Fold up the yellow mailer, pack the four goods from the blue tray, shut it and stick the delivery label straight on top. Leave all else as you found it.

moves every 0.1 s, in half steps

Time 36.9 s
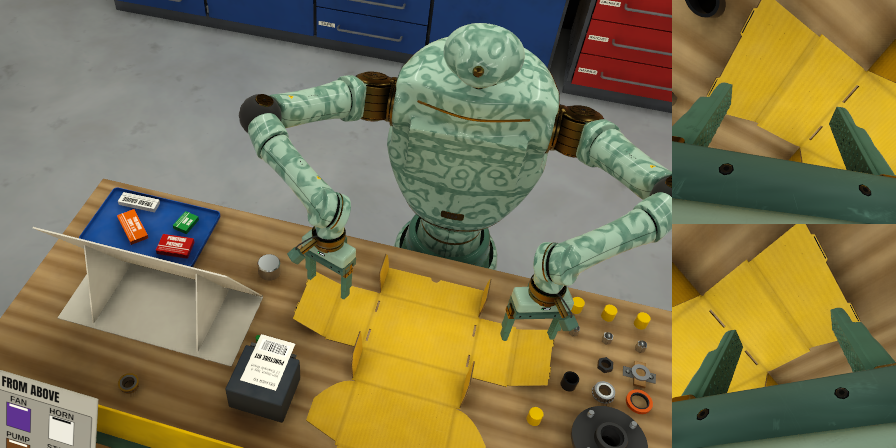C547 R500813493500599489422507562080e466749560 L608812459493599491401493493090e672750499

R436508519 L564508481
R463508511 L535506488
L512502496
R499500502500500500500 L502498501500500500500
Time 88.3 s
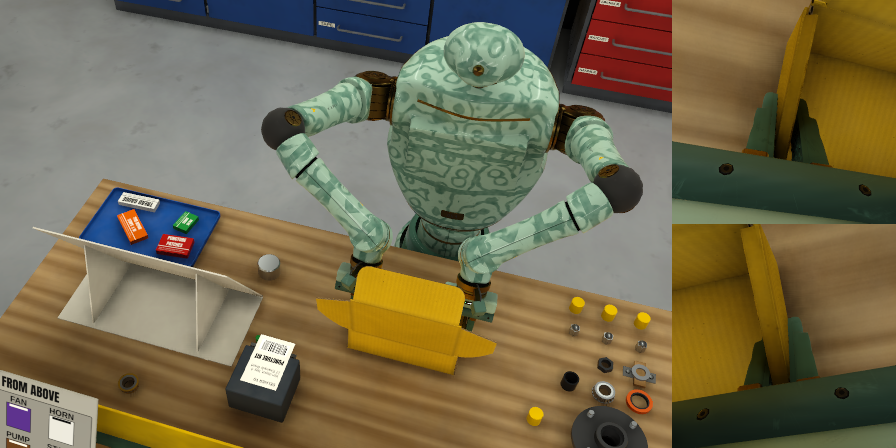C547 R518832482487592462404498528010e479747546 L572827464487591461404499529014e641741497

hold
hold
hold
hold
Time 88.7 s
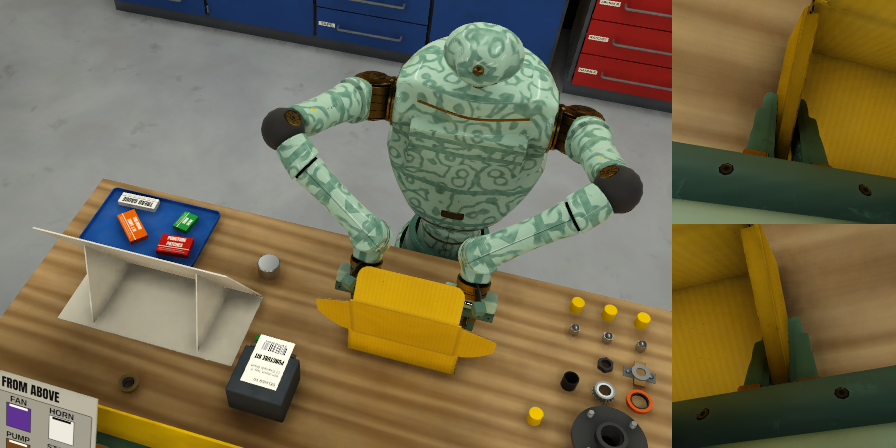C547 R518832482487592462404498528010e479747546 L572827465487591461404499529013e641741497

hold
hold
L507508497498498492500
L511510495497496486503
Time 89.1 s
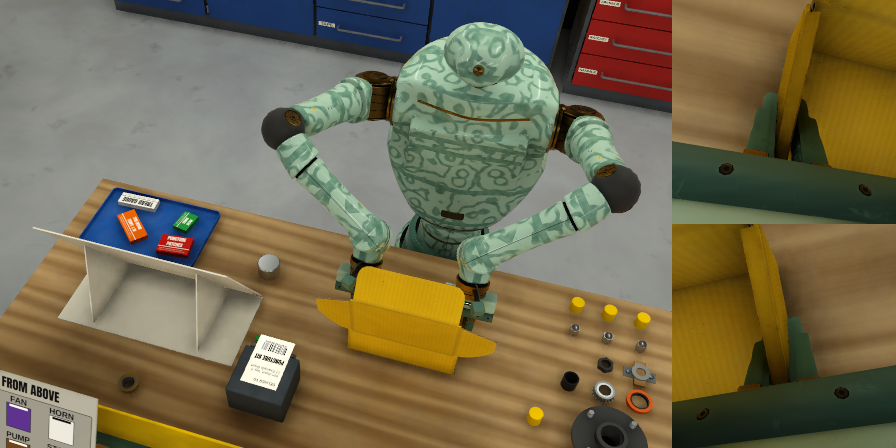C547 R518832482487592462404498528010e479747546 L573828465490591460404502528013e640741497

L512512496496494485500
L511512495496496488504
L511514495498498489500
L509514494498498492500
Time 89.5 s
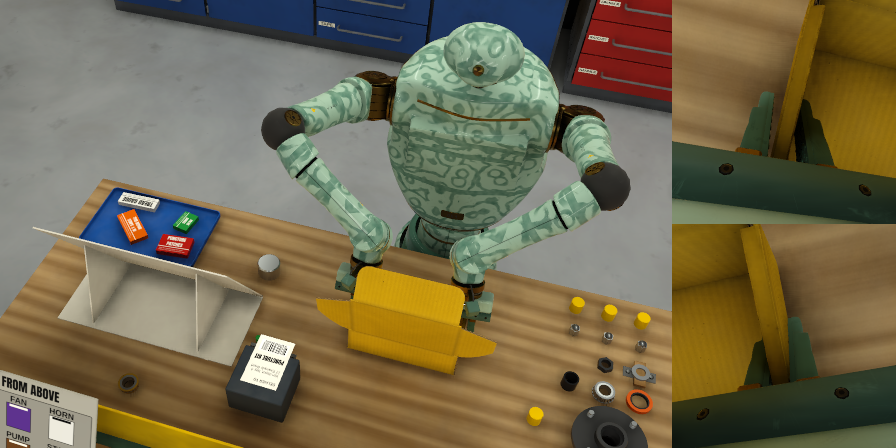C547 R518832482487592462404498528010e479747546 L574829464498591458404510527020e635740498

L508512496
L508510496501498496500
hold
hold
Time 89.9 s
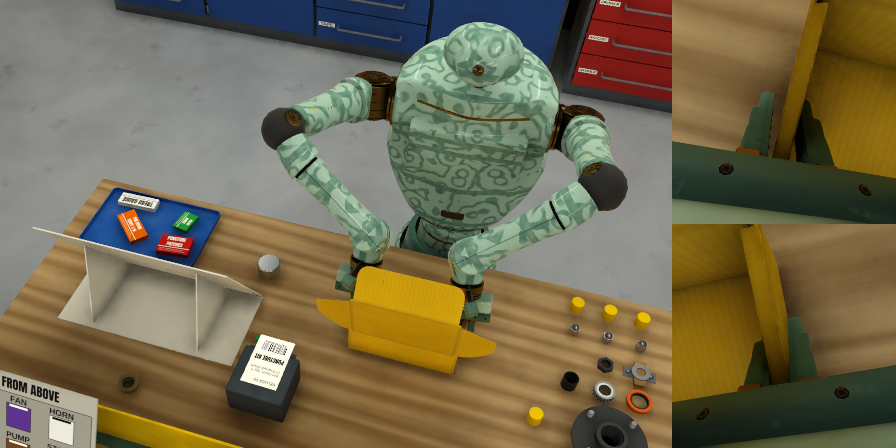C547 R518832482487592462404498528010e479747546 L574830464499591458404511526020e634741498

hold
L505506496
hold
hold
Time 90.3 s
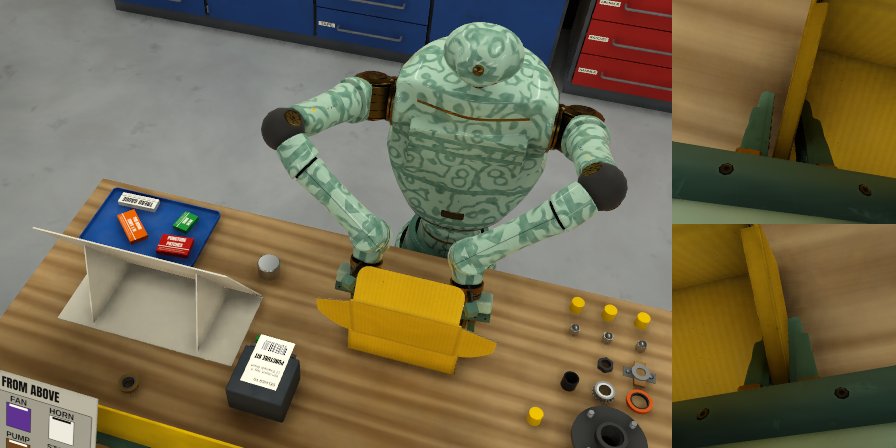C547 R518832482487592462404498528010e479747546 L574830464499591458404512526020e634741498

L505512496
L507518497
L508522496499500497500
L508526496499500494500
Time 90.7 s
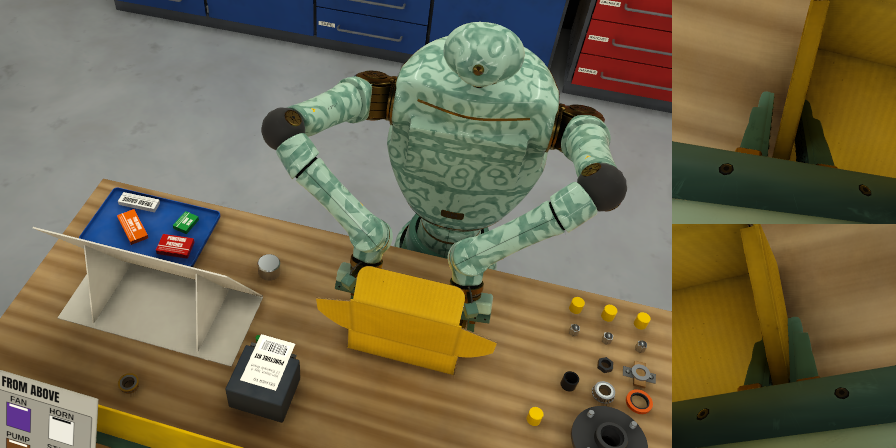C547 R518832482487592462404498528010e479747546 L574831464500591458404512526020e633741498

L508528496497500493500
L508530496498498492500e491518496
L508528496497498493500e489520495
Le488516497
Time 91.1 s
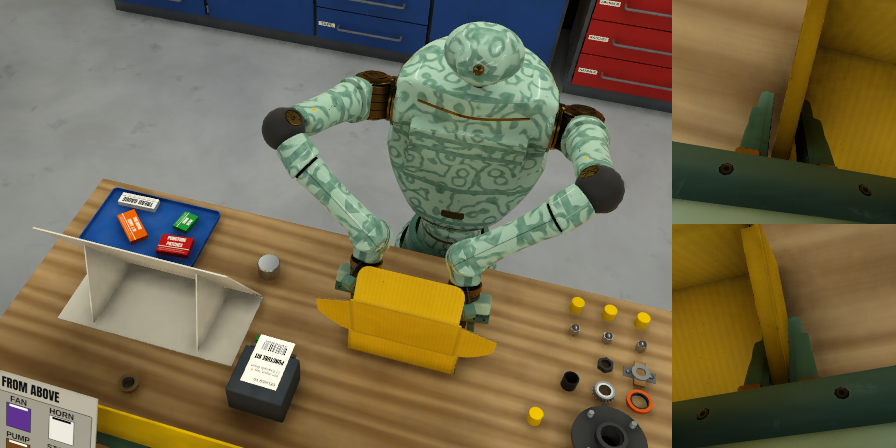C547 R518832482487592462404498528010e479747546 L574831464501591458405514527020e633743497

hold
L508526496496498495500
hold
hold
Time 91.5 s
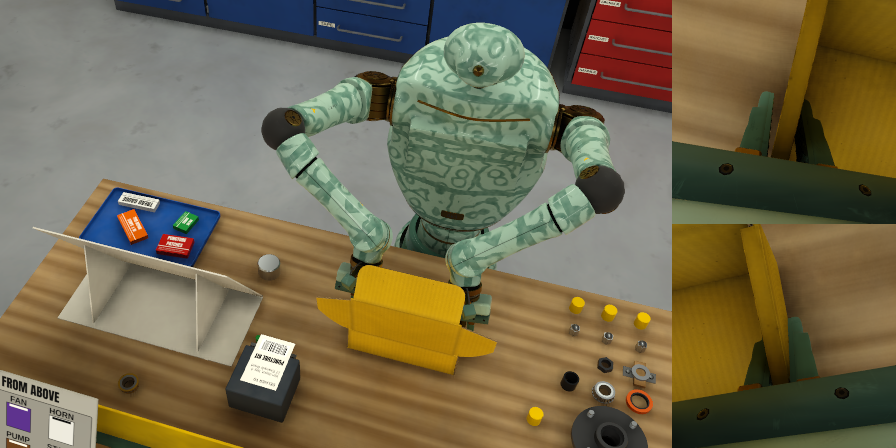C547 R518832482487592462404498528010e479747546 L574831464502591458405514527020e633743497

R499502497500500500500
hold
hold
hold
hold
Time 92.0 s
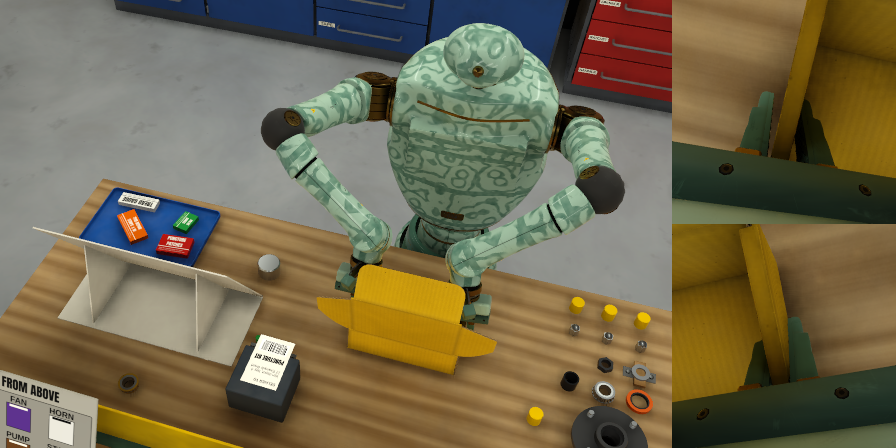C547 R518832482488592462404499528010e478747546 L574832464502591458405514527020e633743497

R498502496499498502510
hold
hold
hold
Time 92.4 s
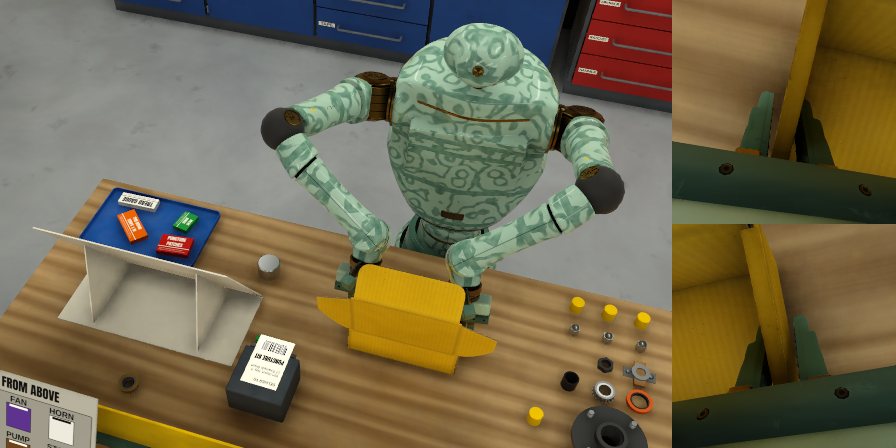C547 R518832482487592462404498528020e478747546 L574832464502591458405514527020e633743497

R499510497 L505526496497498501500
R498520499 L501526496500498507500
R498526499501500503500 L497528498501498513500
R497526501 L495528497499498516500
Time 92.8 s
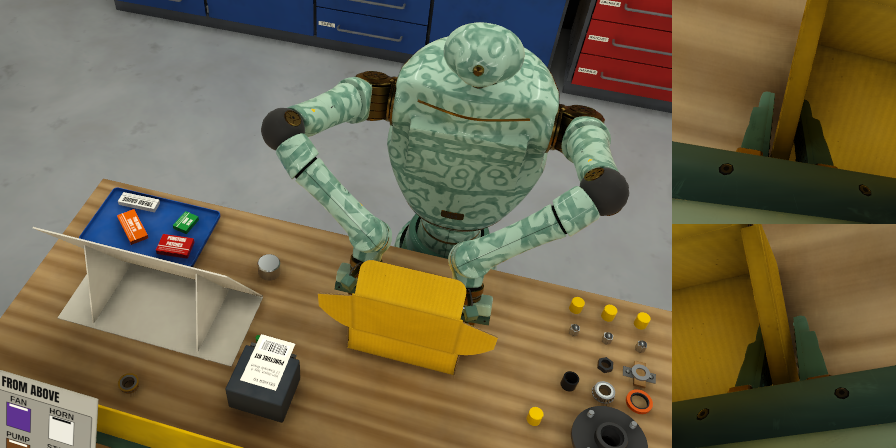C547 R518832482487592462404498528020e479747546 L574832465496592461404508527019e636744496

R496520499499500502505 L496522495498498513505
R497506498 L501512496
R495494497496500502509 L502500494496498502509
R497484498 L502490494
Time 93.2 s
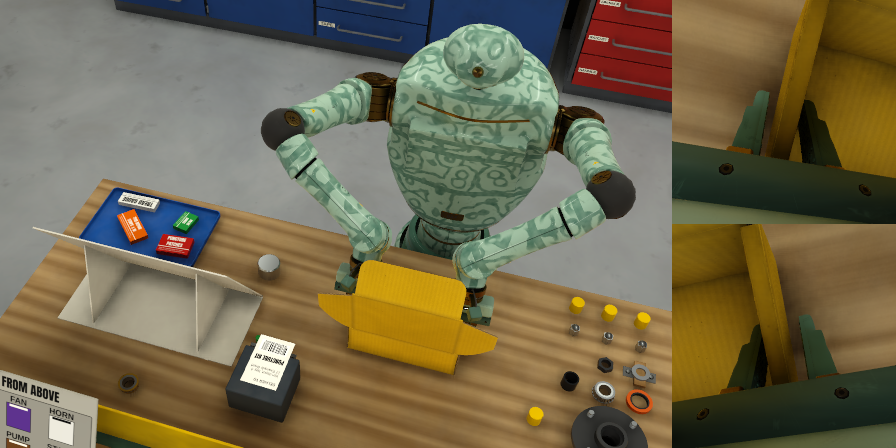C547 R517832482487592463404498527029e478747546 L573831465492592462404503526028e638744496

R499466502497502501500 L503478495
R502442508503506495500 L503470499499498502500
R502418518511512491503 L504462505503496502500
R500398524515516488500 L503456507508496503500
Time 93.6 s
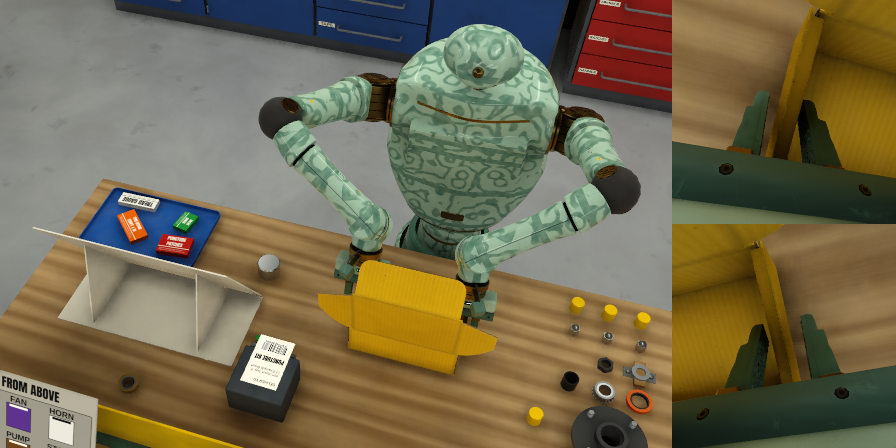C547 R517820484489594466405500532032e477740550 L573825465492592462403501525028e640741497

R489408534516530487519 L504450508509496501500
R471440546515552488500 L506442509512496501500
R456472555513568492517 L507436507513494502503
R443488558512574493500 L509434504513490502500
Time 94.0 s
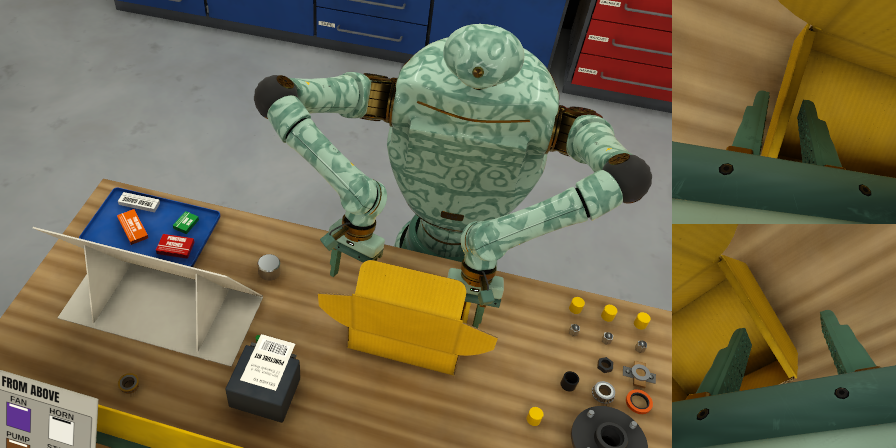C547 R513806491489597478417503556065e474733558 L575815466492595468403499522028e644735499

R431492562509574494511 L518442502514484505506
R417494562508572496500 L526454498516474508500
R400498562507570497500e452522564 L532466492517468511506
R387500559503564499500e446542569 L533474491515466510500
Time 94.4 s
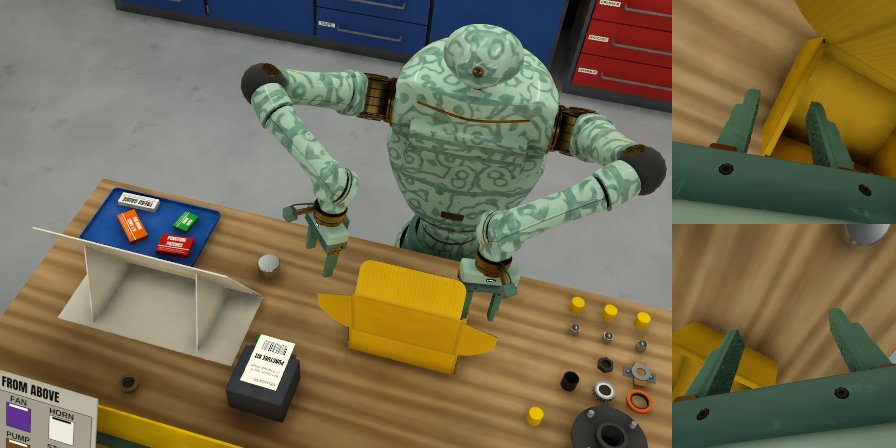C547 R497805504484598491459501591079e466735570 L579803466491597478401492507043e651732501

R380500556502560501500e448550573 L531478490513466509506
R377500557502560501500e456550572 L531476490513464509500
R379502553502556501500e466548564 L533478491515464510507
R378504552502556501500e473546561 L534476489515466510500
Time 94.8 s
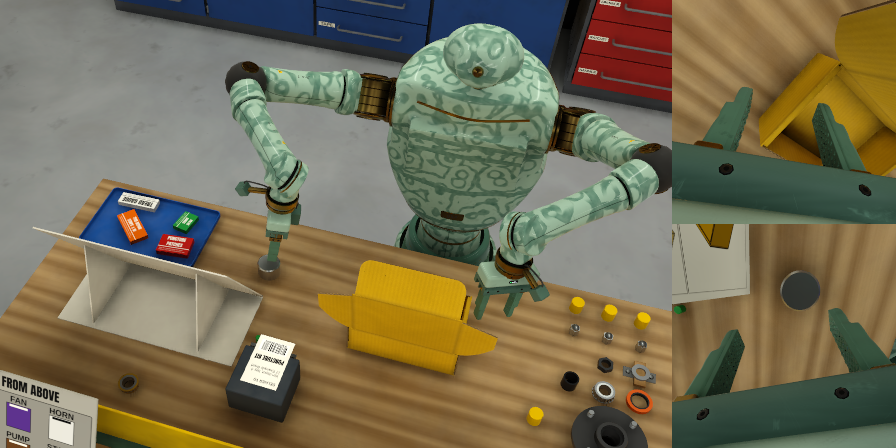C547 R468805517483599500507501600079e456746586 L587797463487598486404484476056e658732502

R379504551502554501500e480542554 L532478488513466509506
R376506551502554501500e486536546 L532476488513466509500
R378508548502552501500e491528535 L531476490515466510506
R379510546502550501500e494522523 L532476488515466510500
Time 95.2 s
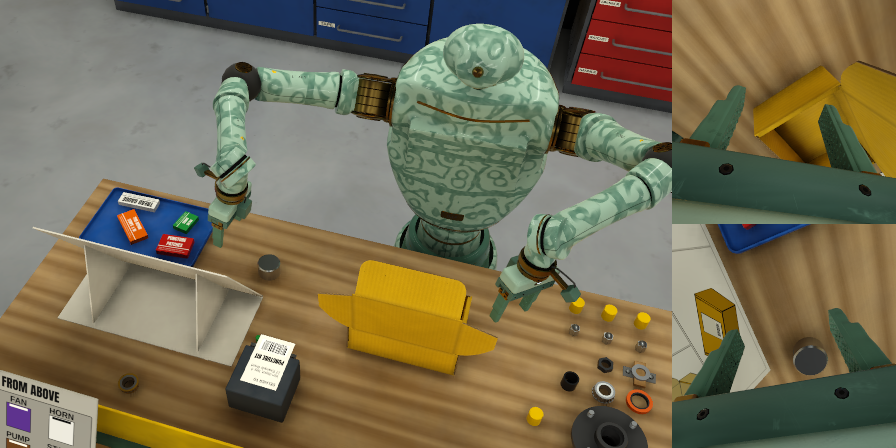C547 R442806528486599507545500589079e452754596 L594792461482598493415481451068e664732503

R379512543502548501500 L532478488513466509505
R377514542501546503500 L531478490513468509500
R377514542501546503500 L527480492513470509505
R381514543502546501500 L524482492510474507500
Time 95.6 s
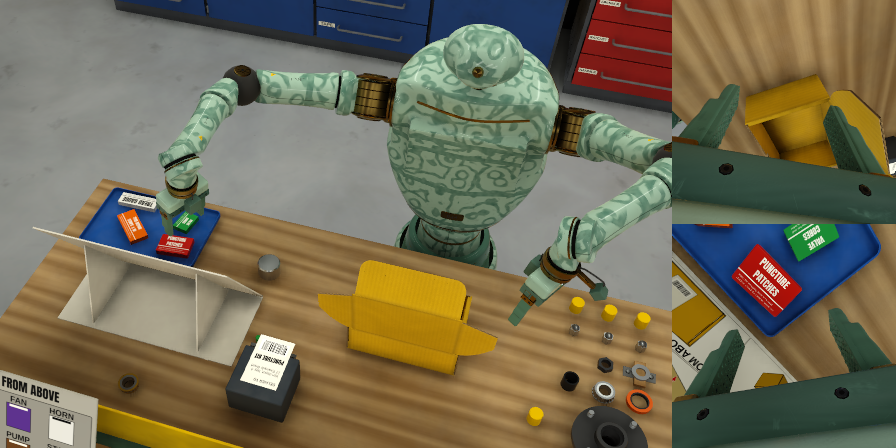C547 R416809537490599512573499568079e452756596 L600787459476597498431481430078e670733504

R393512536501540503500 L520484492508478506500
R416510528501532503500 L514488493507484504500
R446506519501520503500 L511492498505490503500
R476502510501508503500 L506496499
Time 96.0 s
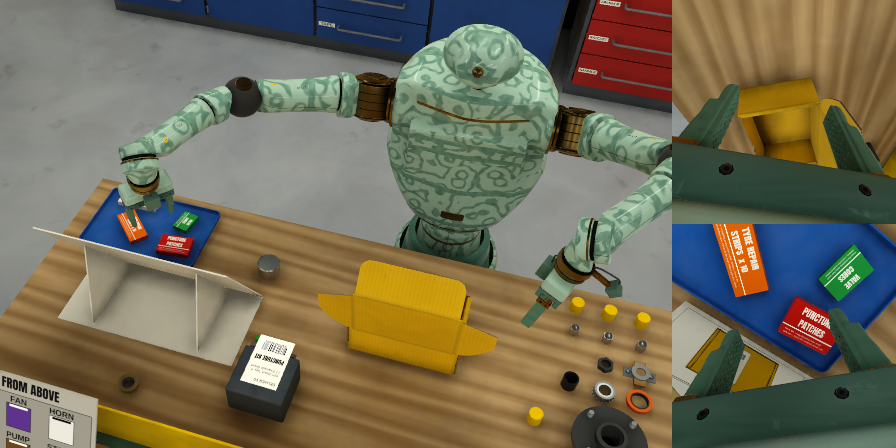C547 R398811543493599515587499549079e453757586 L604785457473596500441483421078e673733505

L502498501500498500503
hold
hold
hold
R500498500
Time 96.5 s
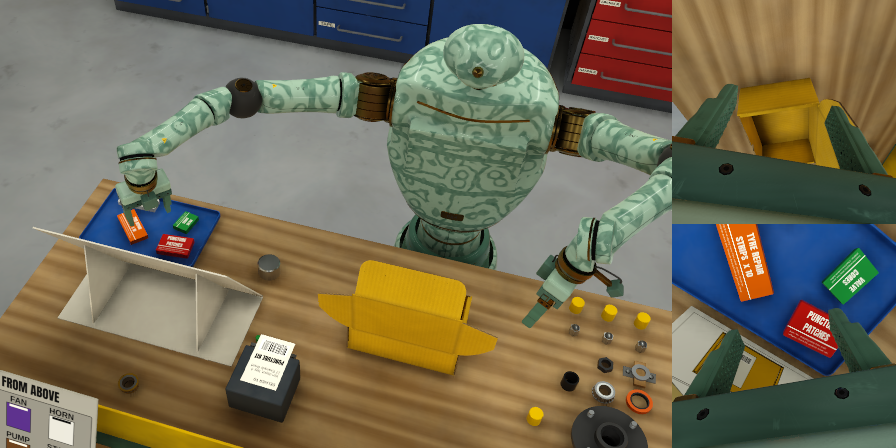C547 R397811543492599515588500548079e453757586 L604784457473596500442483420081e673733505

hold
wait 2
B500496500
B500487500
B499478500
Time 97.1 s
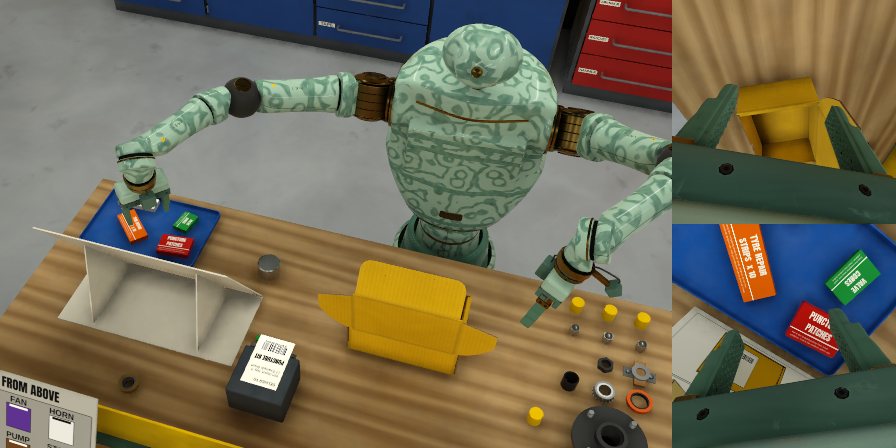C547 R396810543492598515588500548079e451757587 L602785458472596500442483420081e670733506

B499475500
B499480500
hold
hold
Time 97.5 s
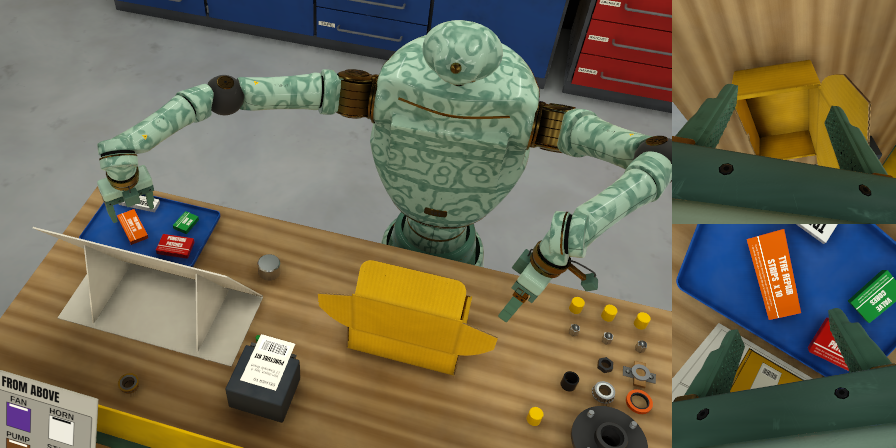C547 R387812546492599515588499548079e444757589 L593784460473596500442483420081e663733508

hold
hold
hold
hold
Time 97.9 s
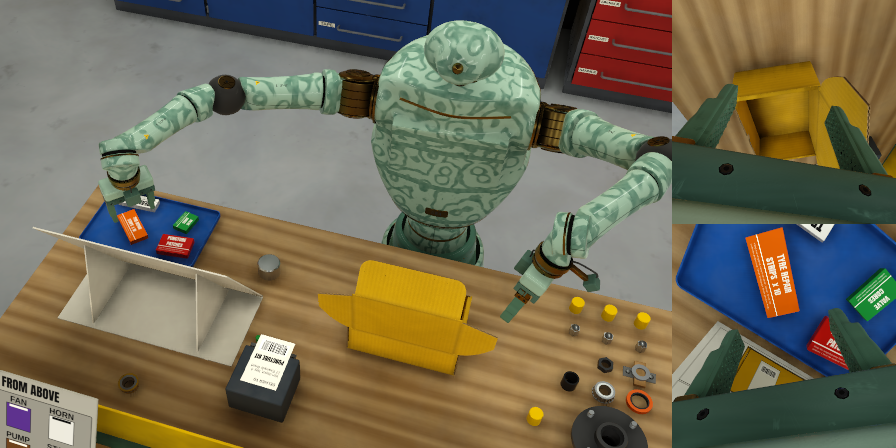C547 R387811546492599515588500548079e444757589 L594784460473596500442483420081e663733508

hold
hold
hold
R491518513500500500497
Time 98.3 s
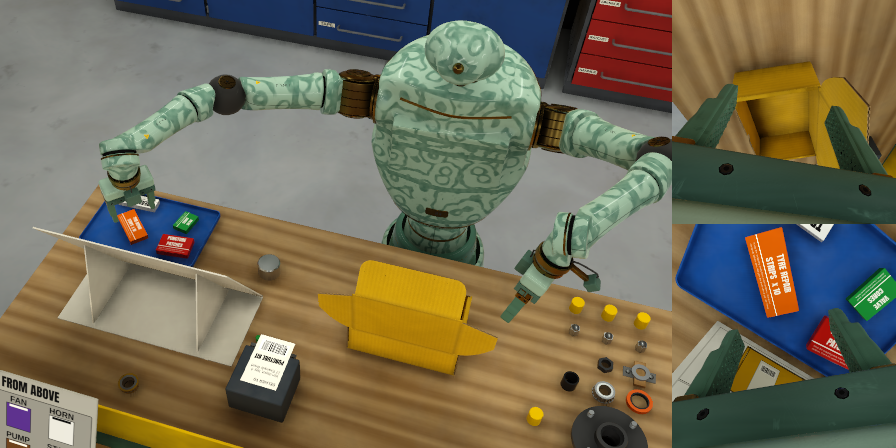C547 R388811546492599515588500548079e444757589 L594784460473596500442483420081e663733508

R483538525
R475554534500500500493
R471562536500500500492
R479560527
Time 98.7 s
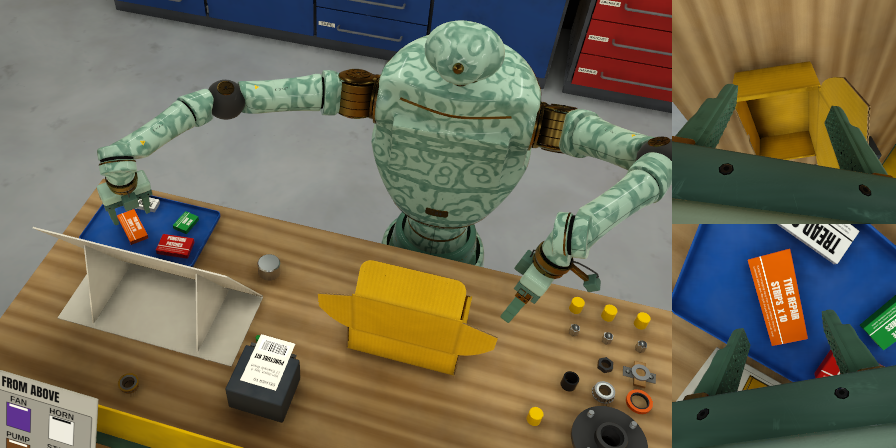C547 R383822552492599515588499548068e443762590 L594784460473596500442483420081e663733508

R489554517
R496544507499500502500
R499538502
R500522500
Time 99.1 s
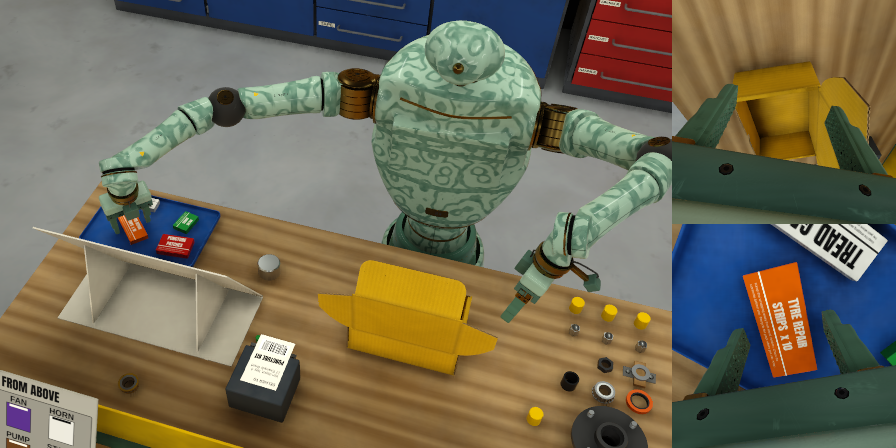C547 R381832554492598515588500548068e443767590 L594784460473596500442483420081e663733508

hold
hold
R502498501500500500472
hold
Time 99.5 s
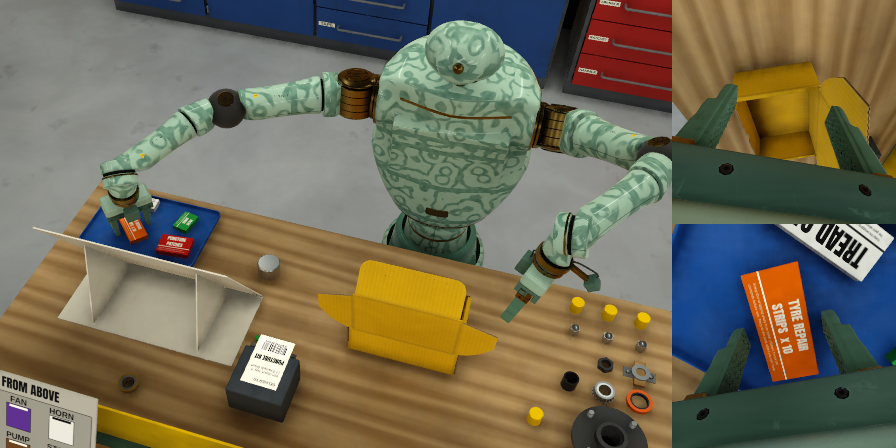C547 R381833554492598515588500548053e443767589 L594784460473596500442483420081e663733508

hold
hold
R500496500
R500482500500500500494
R502464501
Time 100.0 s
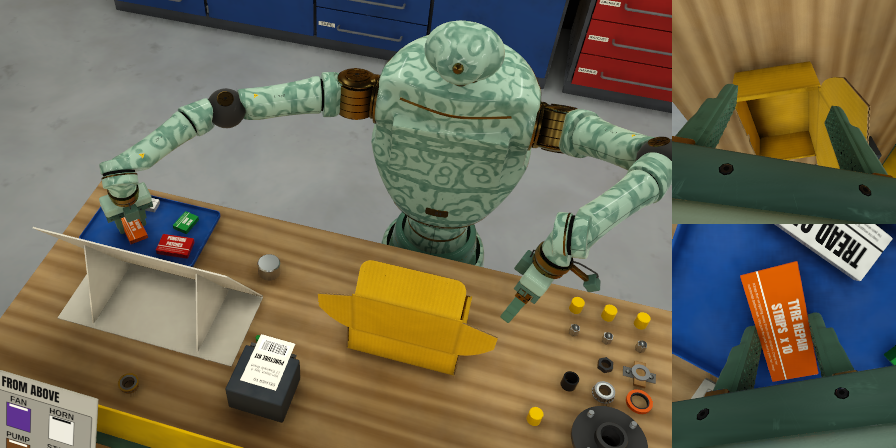C547 R381833554492598515588500548044e443767589 L594784460473596500442483420081e663733508

R501458503
R501462503
R500478500
R502492501
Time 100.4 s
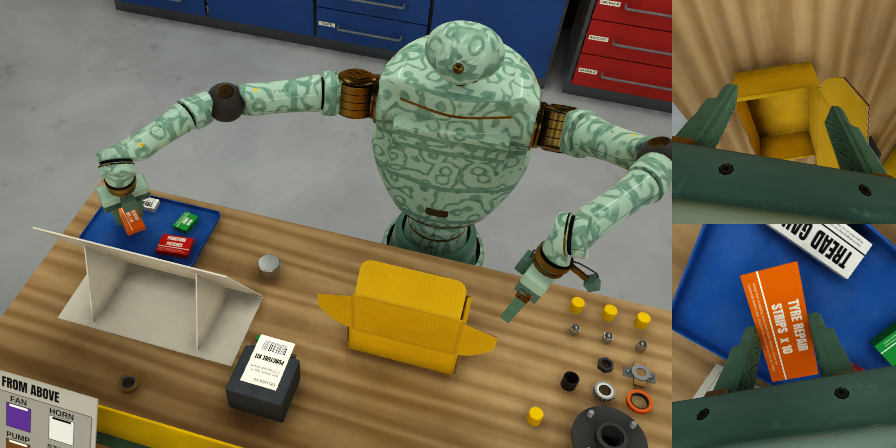C547 R381825554492599515588500548044e443764591 L594784460473596500442483420081e663733508

hold
hold
R507468497500498500500
R520440492500494500500
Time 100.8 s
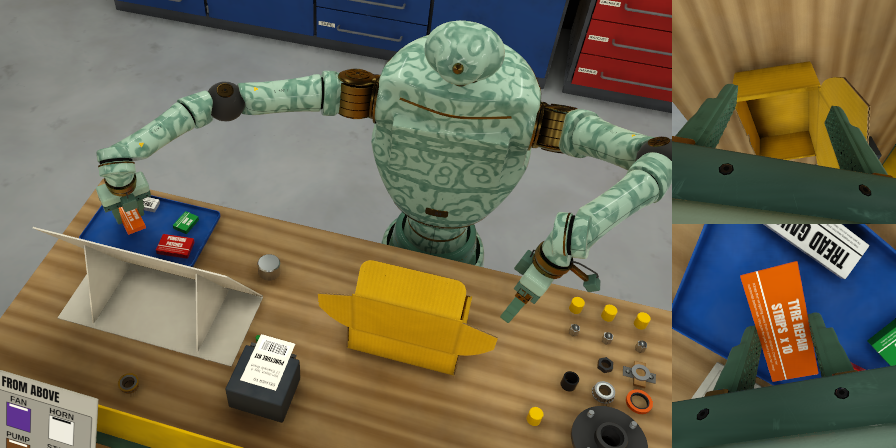C547 R382822554492598515587500549044e443763591 L594784460473596500442483420081e663733508

R553440478500482500500
R588454466500472500500
R610468456500466500500
R619476450501464498500
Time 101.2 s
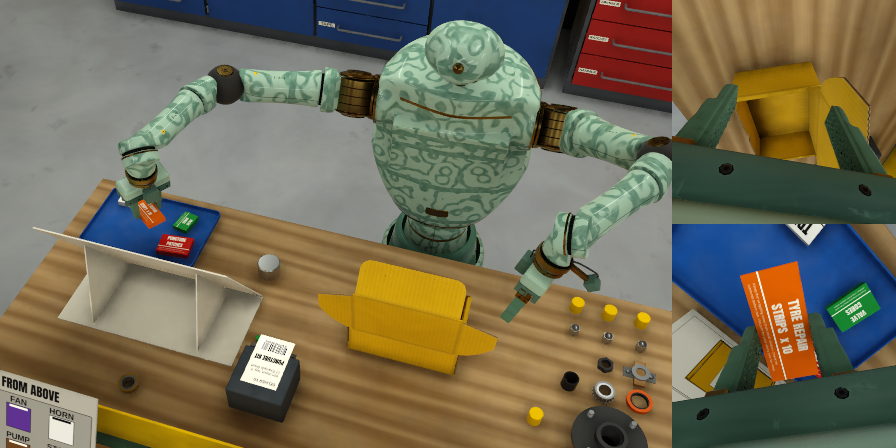C547 R398812547488598513577501564044e442759602 L594784460473596500442483420081e663733508

R621478449501462498500
R620480451499462497500
R621480449499460497500
R624482449499460497500e505476475
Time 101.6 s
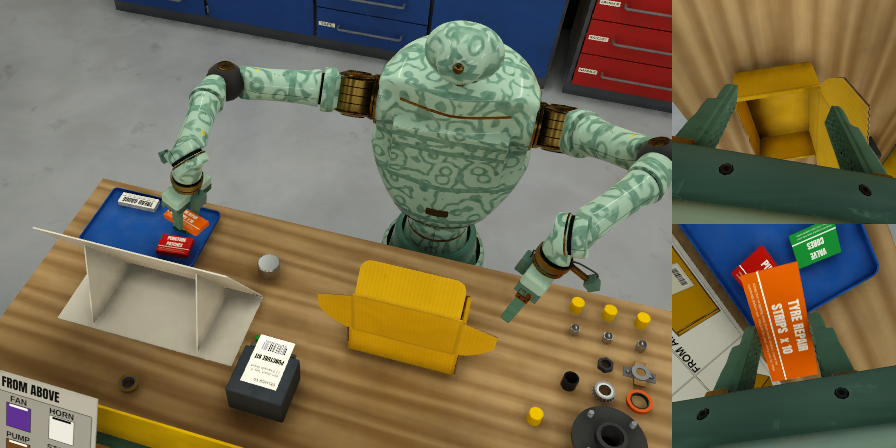C547 R420808538485598510559501581044e442758603 L594784460473596500442483420081e663733508

R625484447501458498500
R622486448501456498500
R624492449499454497500
R625494447499452497500
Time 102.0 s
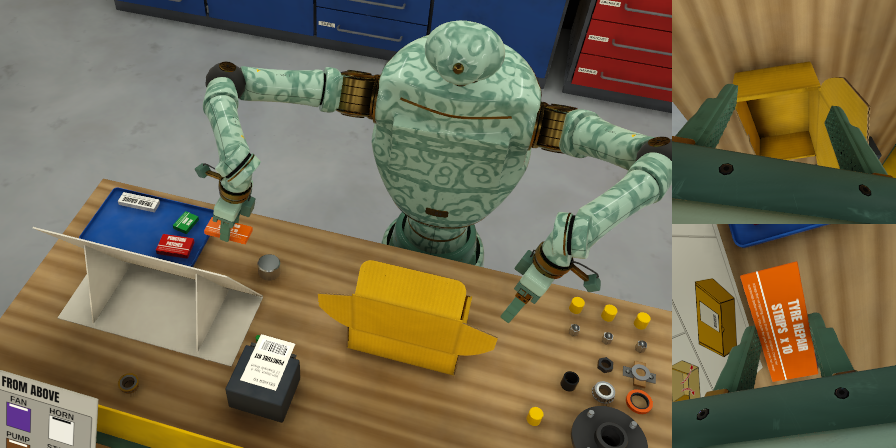C547 R450805525482598505527500596044e444752593 L594784460473596500442483420081e663733508

R625498447501452498500
R624500449499452497500
R627500448499448497500
R624500449499448497500
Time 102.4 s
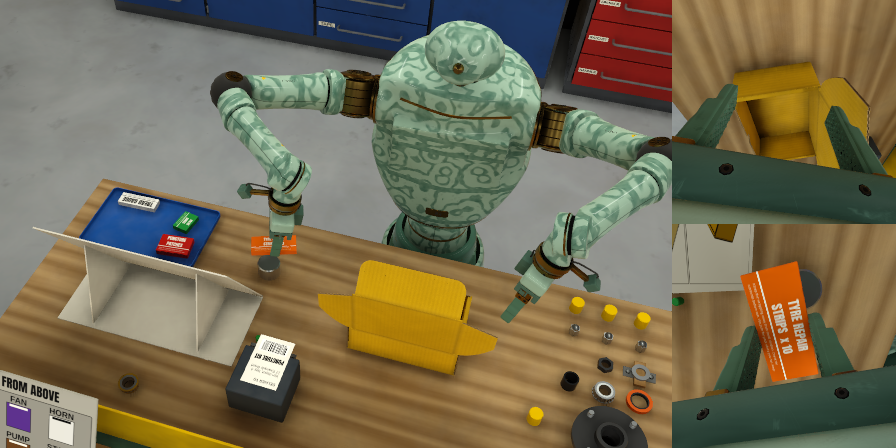C547 R476804514482598499491500600044e449747577 L594784460473596500442483420081e663733508

R625500447499448497500
R626500446498448499500
R626500446500448500500
R625500444501448498500
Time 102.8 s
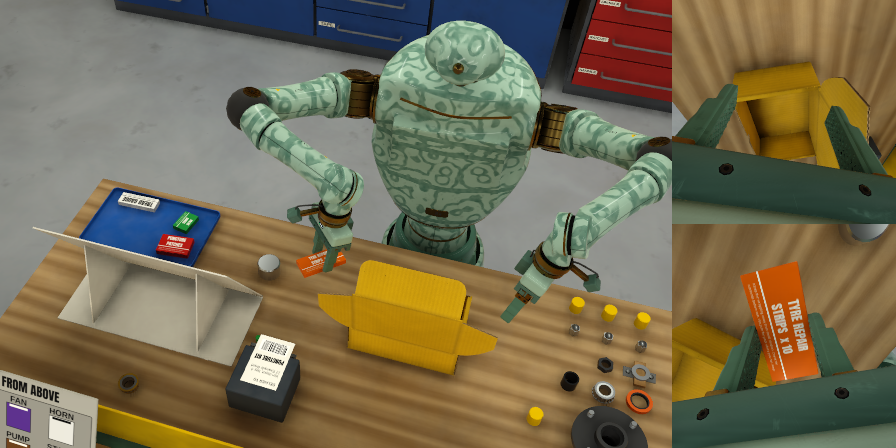C547 R502804502483598492454499589044e461744558 L594784460473596500442483420081e663733508

R624500442499448497500
R624500439499446497500
R623500441499446497500
R623500441498446499500
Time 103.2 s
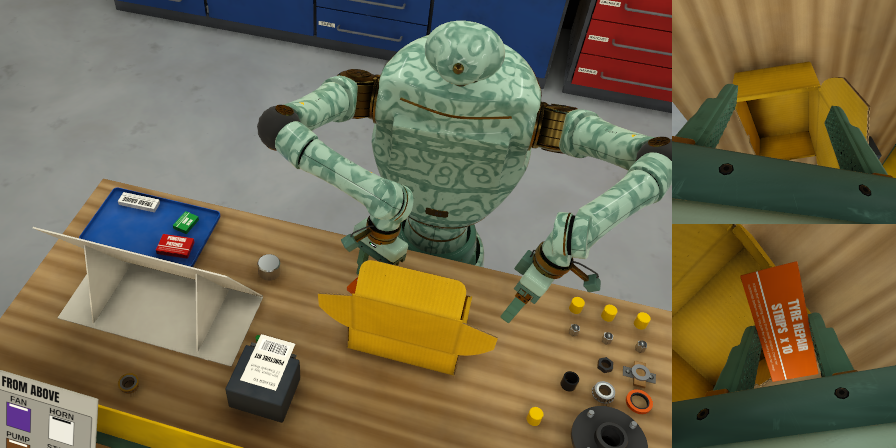C547 R528804489488599488424499564044e479743542 L594784460473596500442483420081e663733508

R623504441498446499500
R621512439498448499500
R589548454498460499500
R557590469498474499500
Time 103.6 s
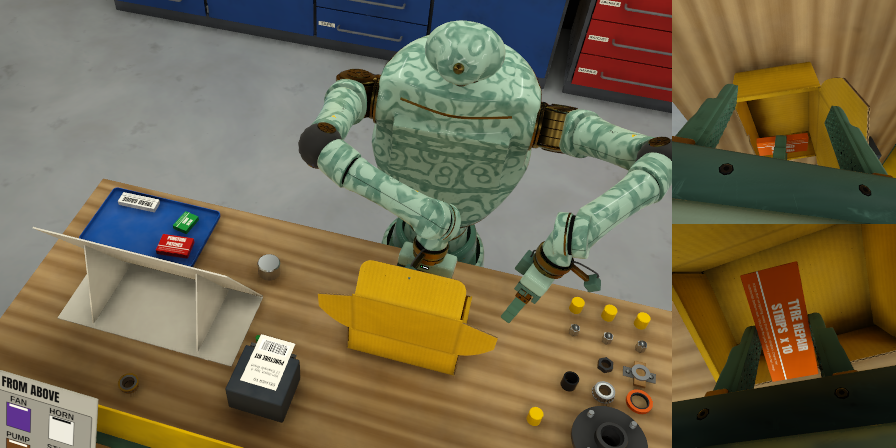C547 R552809477493599484406499534044e500747532 L594784460473596500442483420081e663733508

R526608484498488496500
R508606491
R502588497
R502560501
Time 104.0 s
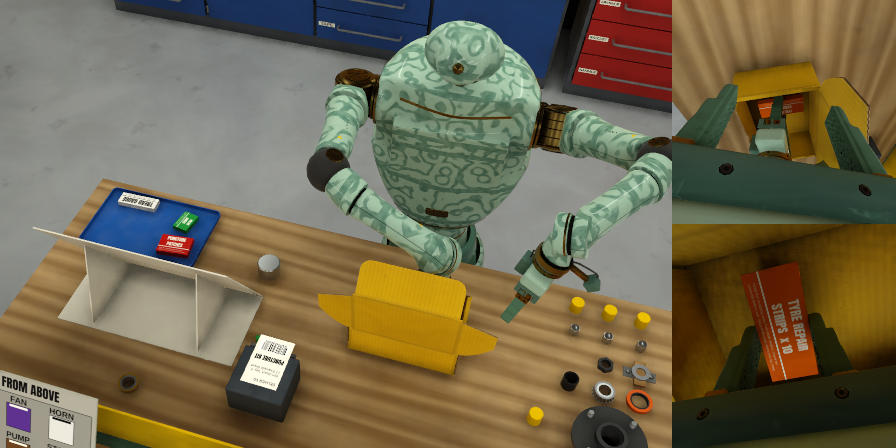C547 R555830474495598483404500529044e503760529 L594784460473596500442483420081e663733508

R501532503500500500500
hold
hold
hold
R500500500
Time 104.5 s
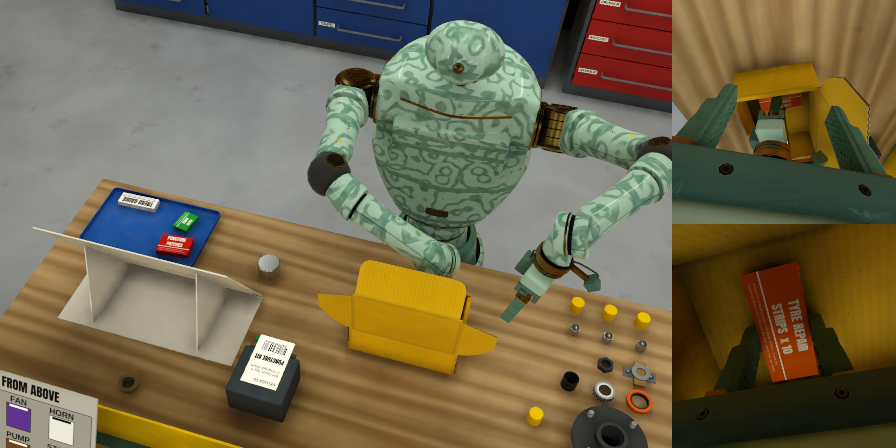C547 R555834474495598483404500529044e503762528 L594784460473596500442483420081e663733508

hold
hold
hold
R501500503500500500516
hold
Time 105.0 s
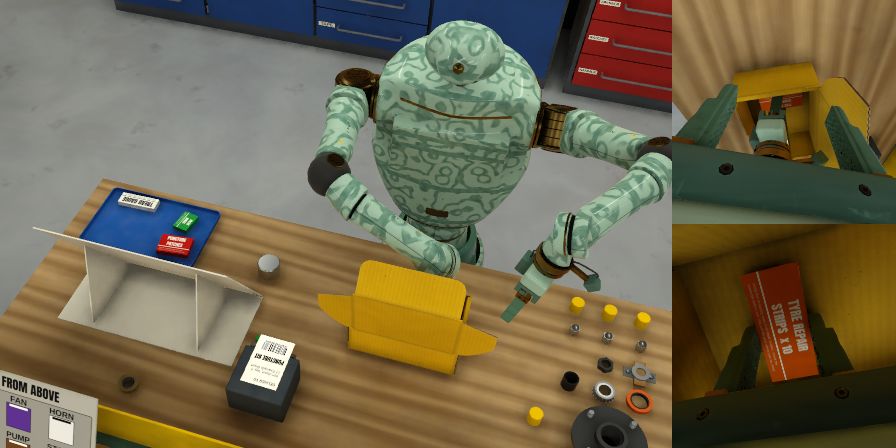C547 R555834474495598483404500529044e503762528 L594784460473596500442483420081e663733508

hold
R500498500
hold
R501482503
R503454507
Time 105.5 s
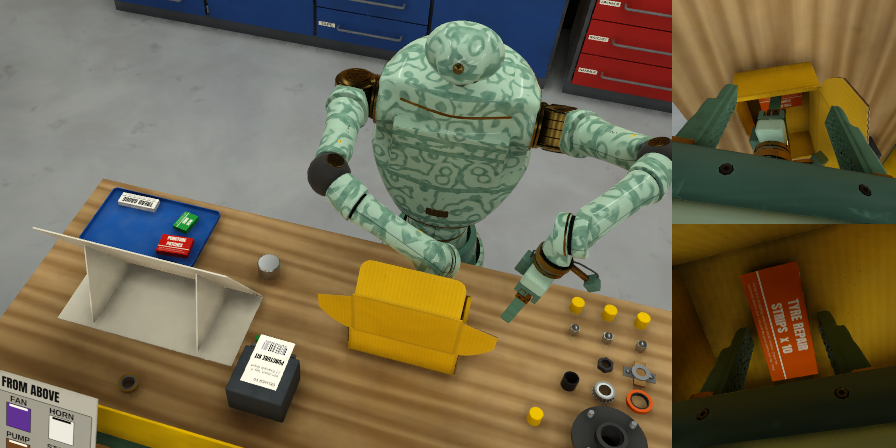C547 R555833474495598483404500529060e503761528 L594784460473596500442483420081e663733508

R503422509
R502394511500500500504
R485392519500506500500
R455406530502516501511
